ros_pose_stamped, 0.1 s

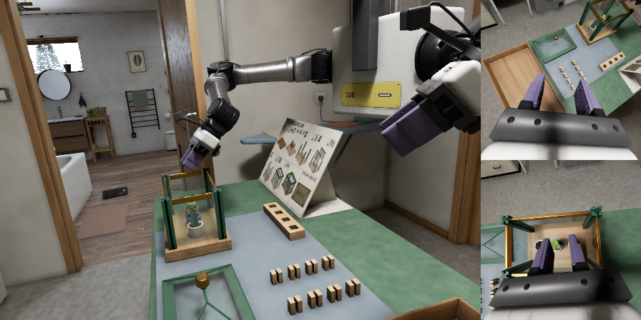R 591 -194 226, 67 -10 -74, -14 -99 0, 28. L 475 373 362, 50 -59 -64, -77 -64 -1, 53. Camera 827 622 450, -43 -87 -26, -88 46 -9
right_pose: {position: {x: 0.5913, y: -0.1943, z: 0.2259}, orientation: {x: 0.930, y: -0.067, z: 0.361, w: 0.026}}
right_gripper: {position: 0.0282}
left_pose: {position: {x: 0.4752, y: 0.3735, z: 0.3618}, orientation: {x: 0.820, y: -0.385, z: 0.385, w: 0.176}}
left_gripper: {position: 0.0527}

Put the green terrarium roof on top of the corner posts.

right_pose: {position: {x: 0.6020, y: -0.1410, z: 0.2316}, orientation: {x: 0.925, y: -0.035, z: 0.379, w: 0.012}}
left_pose: {position: {x: 0.4749, y: 0.3731, z: 0.3617}, orientation: {x: 0.820, y: -0.384, z: 0.385, w: 0.177}}
